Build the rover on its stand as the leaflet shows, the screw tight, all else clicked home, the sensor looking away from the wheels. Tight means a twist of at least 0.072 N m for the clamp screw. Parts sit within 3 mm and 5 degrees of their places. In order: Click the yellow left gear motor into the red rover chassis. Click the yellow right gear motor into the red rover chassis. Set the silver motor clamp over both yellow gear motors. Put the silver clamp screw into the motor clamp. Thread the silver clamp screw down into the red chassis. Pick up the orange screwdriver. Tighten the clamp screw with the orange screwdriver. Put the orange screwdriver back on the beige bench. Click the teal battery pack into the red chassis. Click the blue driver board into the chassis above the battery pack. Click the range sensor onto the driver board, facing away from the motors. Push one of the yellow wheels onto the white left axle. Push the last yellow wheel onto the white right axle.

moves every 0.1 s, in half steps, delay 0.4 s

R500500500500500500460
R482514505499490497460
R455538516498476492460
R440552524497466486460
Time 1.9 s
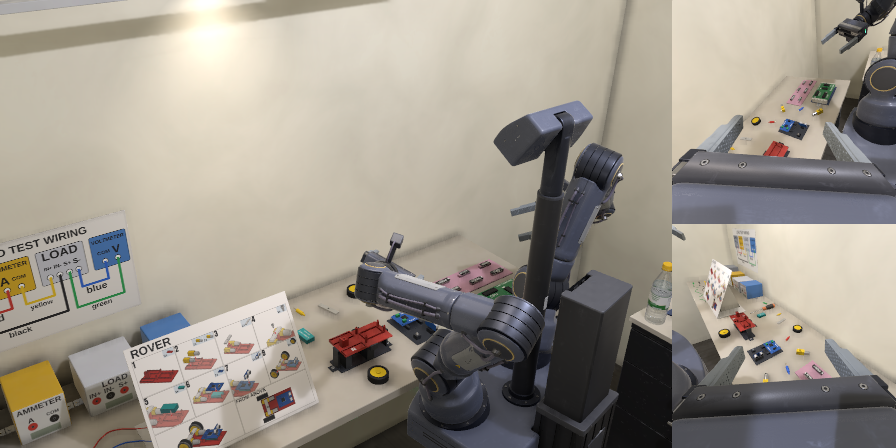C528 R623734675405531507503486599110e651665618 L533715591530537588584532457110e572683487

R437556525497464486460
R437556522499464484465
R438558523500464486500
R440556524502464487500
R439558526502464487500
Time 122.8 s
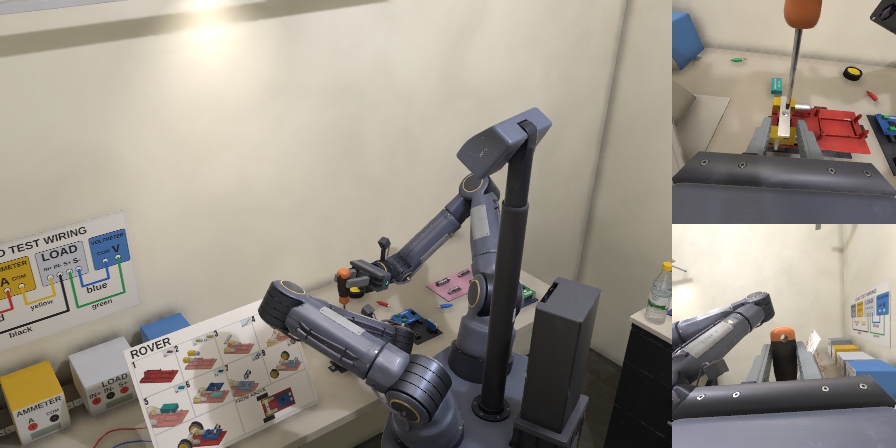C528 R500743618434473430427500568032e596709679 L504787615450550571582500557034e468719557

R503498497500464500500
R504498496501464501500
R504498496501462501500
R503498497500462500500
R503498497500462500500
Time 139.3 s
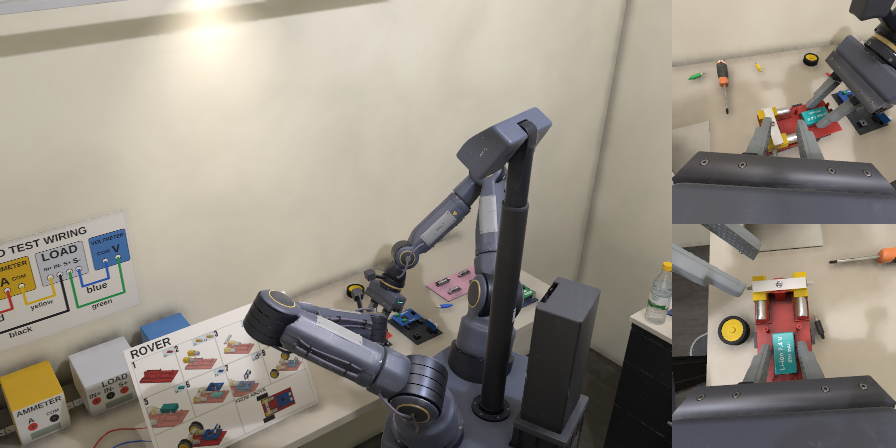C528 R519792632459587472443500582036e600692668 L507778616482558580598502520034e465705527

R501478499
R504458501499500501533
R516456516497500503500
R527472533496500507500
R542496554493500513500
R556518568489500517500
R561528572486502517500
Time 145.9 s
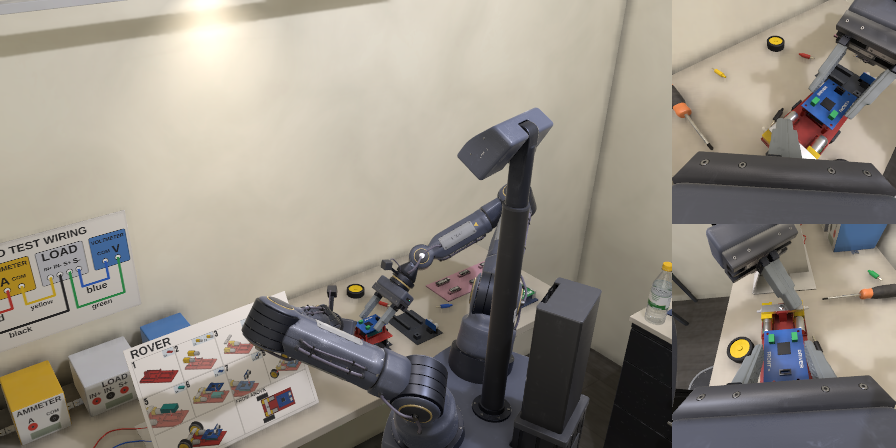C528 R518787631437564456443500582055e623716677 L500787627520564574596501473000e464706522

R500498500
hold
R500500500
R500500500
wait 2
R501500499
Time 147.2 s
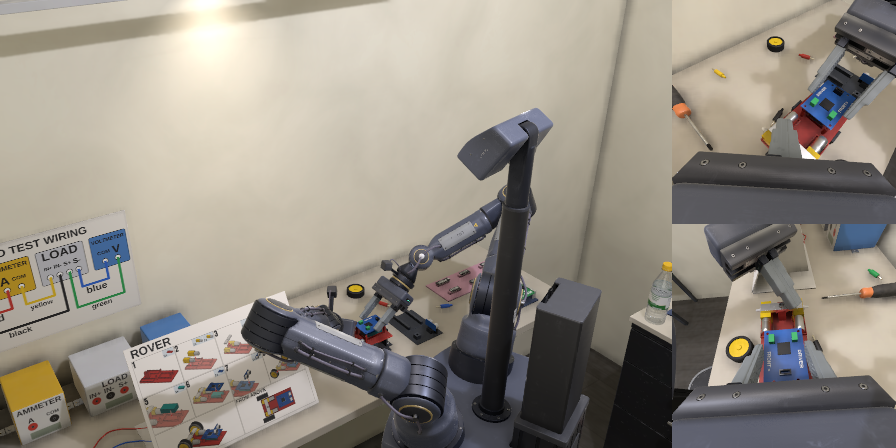C528 R518788632437564456443500582055e623717677 L500787627520564574596501473000e464706522

R500506500
hold
R501506499
hold
hold
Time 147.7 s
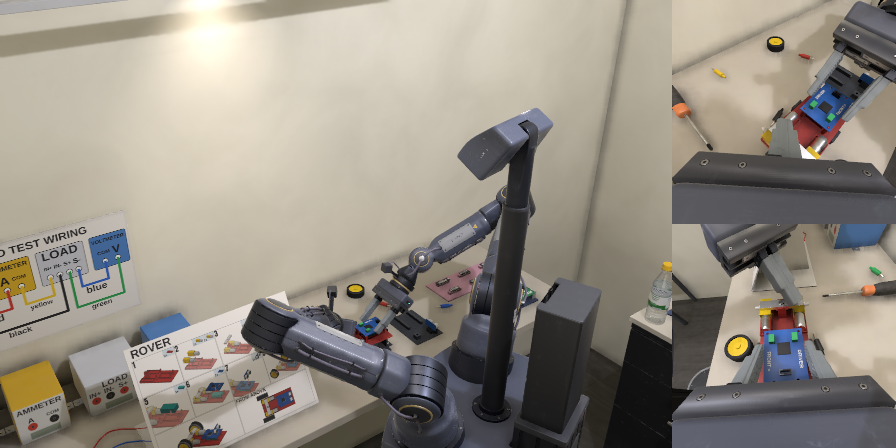C528 R518789632437564456443500582055e622717677 L500787627520564574596501473000e464706522

R503504497
R503500497
hold
R503500500
R501500501
R499500501500500500500
R496500501
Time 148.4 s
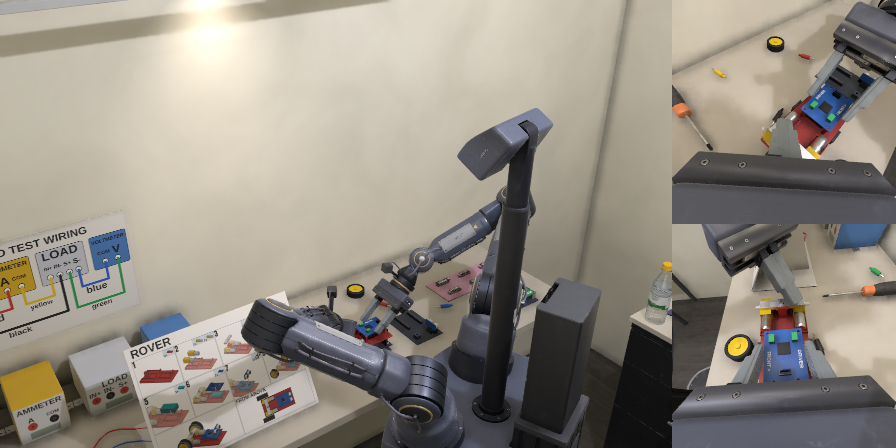C528 R518789631437564457443500582055e623718677 L500787627520564574596501473000e464706522

R496500499
R496502499
R496502496
R497502494
R499502493
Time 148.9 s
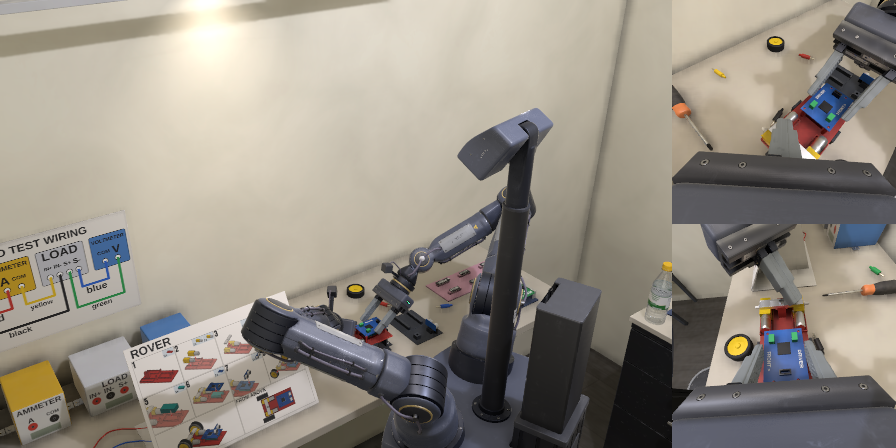C528 R518789632437564456443500582055e623718677 L500787627520564574596501473000e464706522

R501502493
R503502494
R500502497
hold
hold
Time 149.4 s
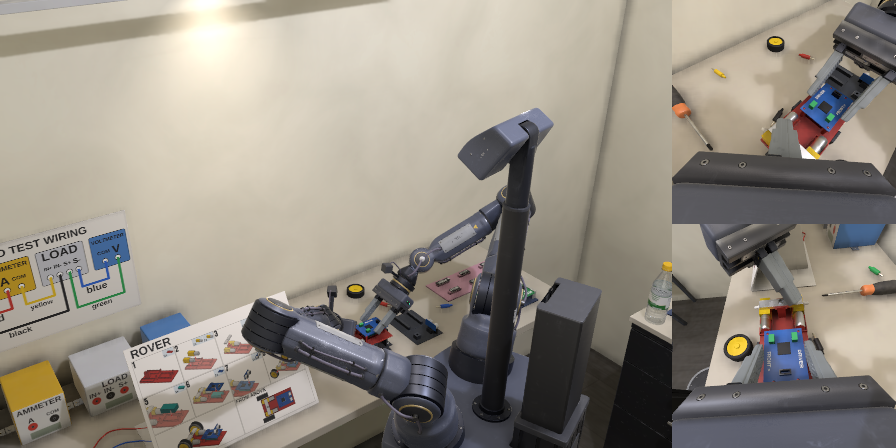C528 R518789632436564457444500583055e623718677 L500787627520564574596501473000e464706522

R499500499
R500500500
hold
hold
R499506499501500499500
R497512497
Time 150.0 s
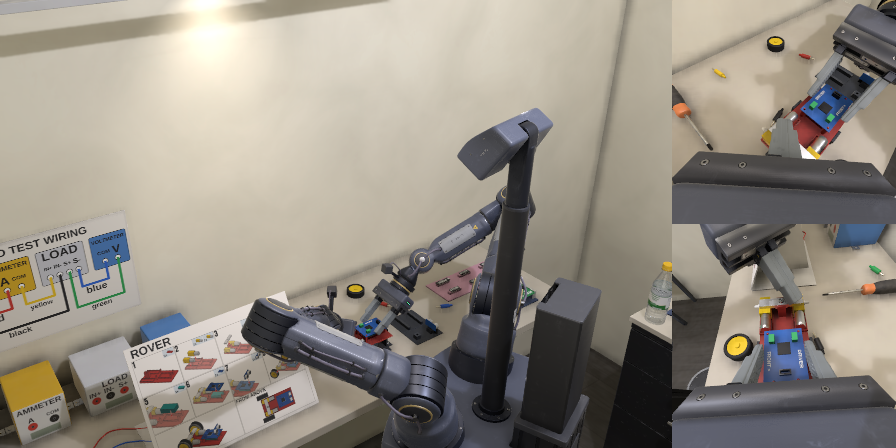C528 R518790632437564456443500582055e623718678 L500787627520564574596501473000e464706522

R496518496503500497500
R496524496503500494500
hold
hold
R497510497501500499500
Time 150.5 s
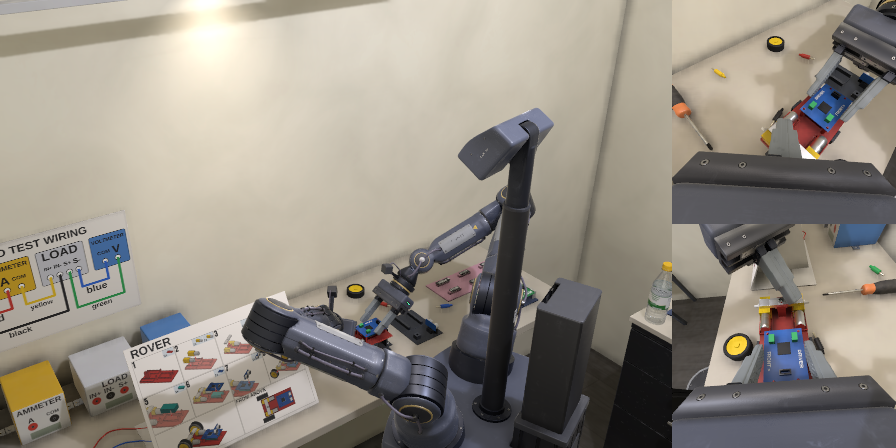C528 R518790632436564457443500582055e622718678 L500787626520564574596501473000e464706522

R500500500500500500510
R500498500500500500508
hold
R500498500
hold
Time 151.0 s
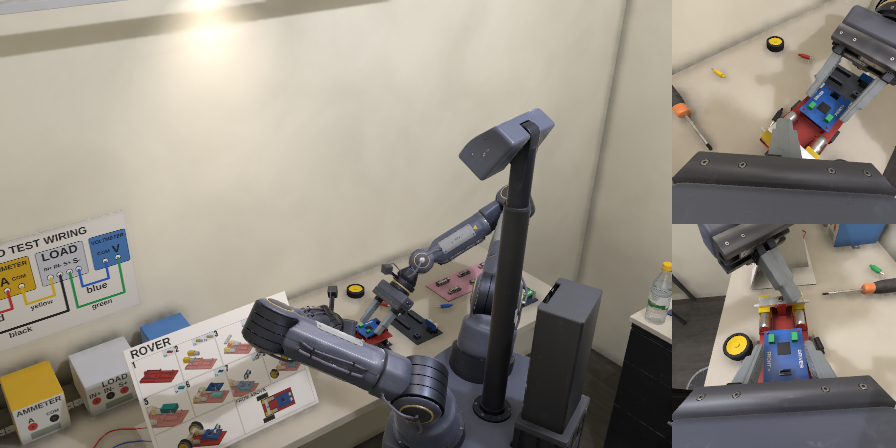C528 R518790632437564457444500583055e622718678 L500787626520564574596501473000e464706522

R501498499
hold
hold
hold
hold
hold
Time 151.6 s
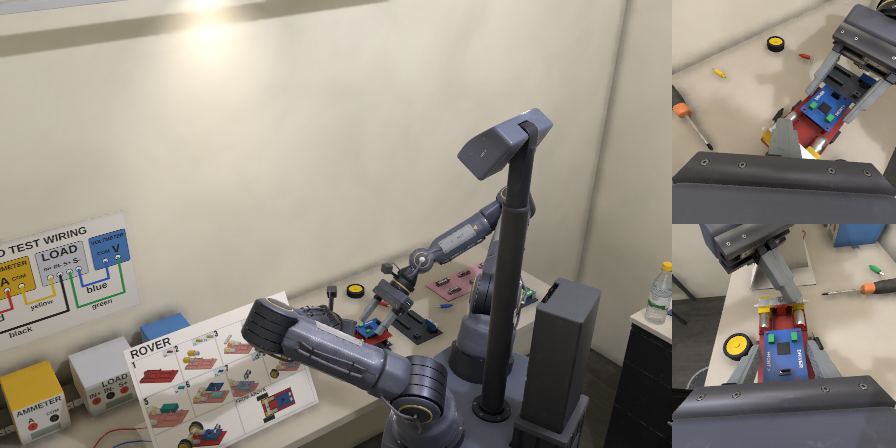C528 R518790632437564457443500582063e623718677 L500787627520564574596501473000e464706522

R500502497
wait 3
R501476499
R503454500499502499469
R510454504496506493500
R518468507494512486500
R525488511493518479500
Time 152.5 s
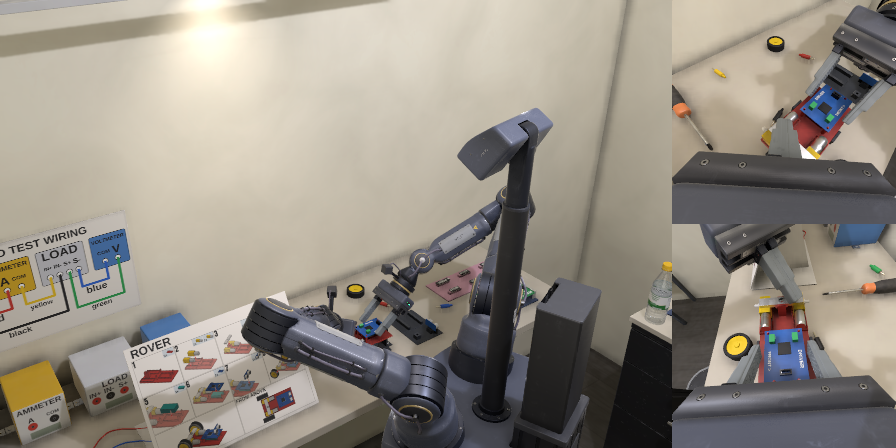C528 R518788632437564457443500583063e623717677 L500787627520564574596501473000e464706522

R530504513492520475500e507460476
R532510516493522473500e504462476
R535512516492524472500
R535512516492526472500e501464476
R535512516493526473500e500466477
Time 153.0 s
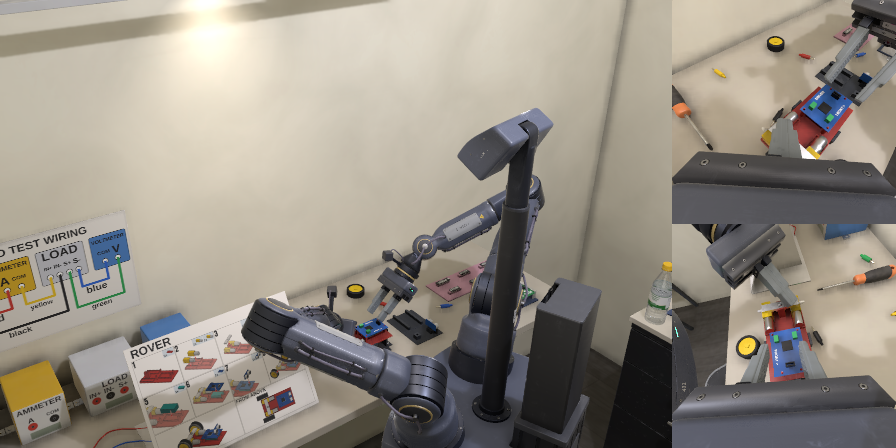C528 R523782634441570460453510588033e627708672 L500787627520564574596501473000e464706522

R535512516494526475500e496460473
R535512516496528473500e489454469
R535512516496530473500e485456467
R534510517497530475500e483456469
R534510517496528476500e483460469
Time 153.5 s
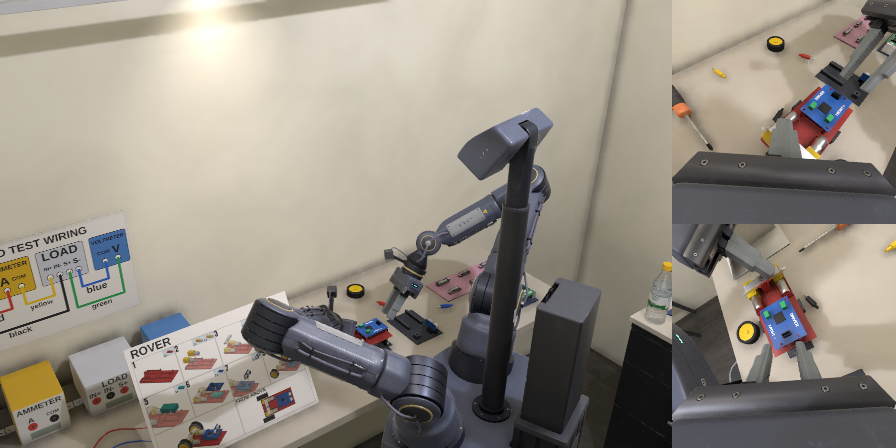C528 R532785638451581467478525594032e628699665 L500787627520564574596501473000e464706522

R537512517499530476500e480462469
R537512517500530477500e480464469
R535510516500530477500
R534510514500530477500
R535510516501530479500
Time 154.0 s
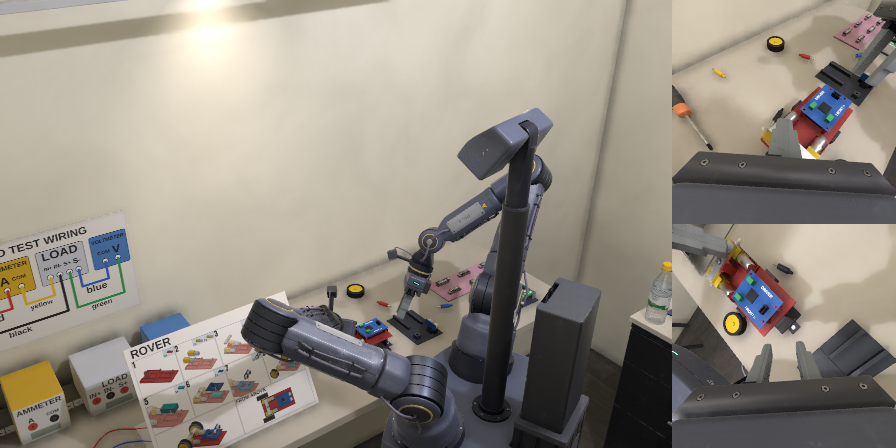C528 R541788643464590476511530595032e624687657 L500787627520564574596501473000e464706522

R537510517503532480500
R537510517504532479500
R534508517506532480500
R534508517506532480500
R537508517507532482500
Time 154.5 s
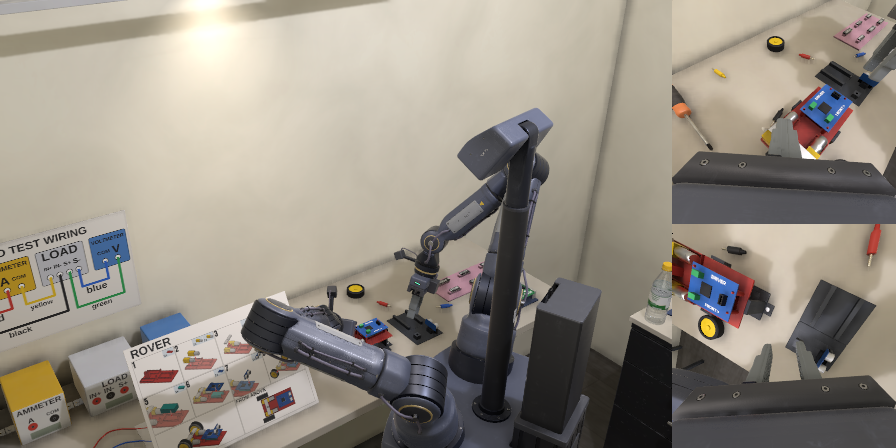C528 R552791648478597486547523585032e618678648 L500787627520564574596501473000e464706522

R537510517507534482500
R537510517509534483500
R534508514507532484500
R521504510504520490500
hold
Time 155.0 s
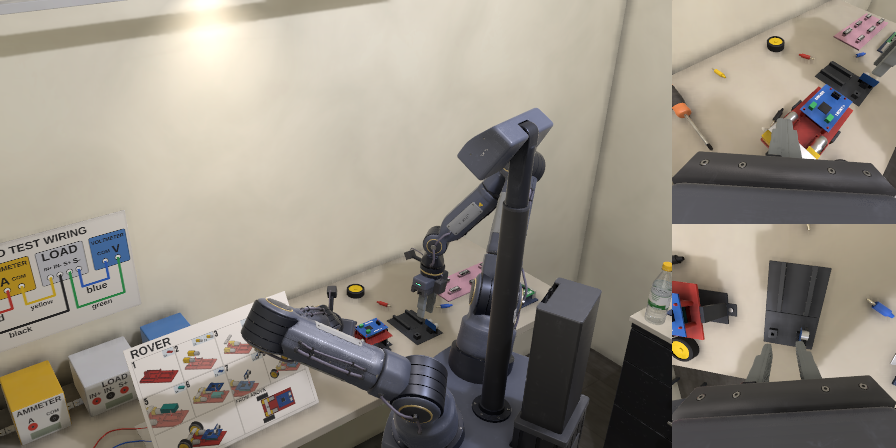C528 R561794653493600495573508568032e614675645 L500787626520564574596501473000e464706522

hold
hold
R500530497501500499500
R500556494
R499558496
R499540499
